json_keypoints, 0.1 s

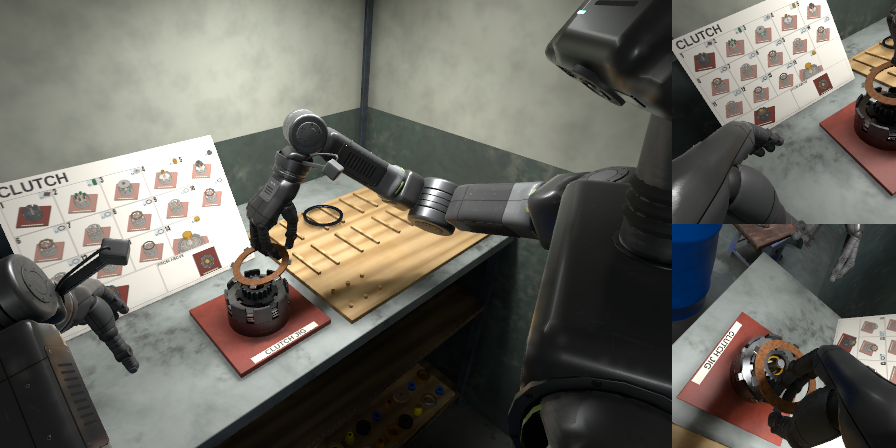R 539 -151 893, -5 -19 -98, 39 90 -20, 15, tips 15 31 124, 24 61 126, 6 62 125, -10 43 56, -22 41 51. L 593 148 901, -17 -30 -94, -87 49 0, 96, tips 15 12 123, 21 -106 124, 4 -106 125, -13 -107 122, -28 -104 102. Base. Camera 132 371 1349, 41 -74 -52, -87 -50 2
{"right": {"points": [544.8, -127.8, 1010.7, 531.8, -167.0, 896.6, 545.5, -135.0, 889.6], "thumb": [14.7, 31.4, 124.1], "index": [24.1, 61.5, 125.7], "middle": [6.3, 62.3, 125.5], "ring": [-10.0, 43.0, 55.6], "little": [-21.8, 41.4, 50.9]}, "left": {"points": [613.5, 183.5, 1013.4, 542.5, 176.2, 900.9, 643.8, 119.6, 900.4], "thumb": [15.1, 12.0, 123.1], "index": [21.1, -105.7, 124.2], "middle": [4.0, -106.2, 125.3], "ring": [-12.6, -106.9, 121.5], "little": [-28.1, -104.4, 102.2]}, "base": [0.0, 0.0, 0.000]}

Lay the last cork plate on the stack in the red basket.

{"right": {"points": [543.9, -111.0, 997.7, 535.6, -143.4, 882.0, 542.7, -124.6, 878.0], "thumb": [16.8, 44.6, 119.8], "index": [22.9, 53.9, 123.5], "middle": [6.3, 55.4, 123.0], "ring": [-10.2, 43.3, 55.4], "little": [-21.4, 41.4, 50.9]}, "left": {"points": [613.4, 183.3, 1013.6, 542.4, 176.1, 901.0, 643.6, 119.5, 900.5]}, "base": [-0.1, 0.0, 0.000]}
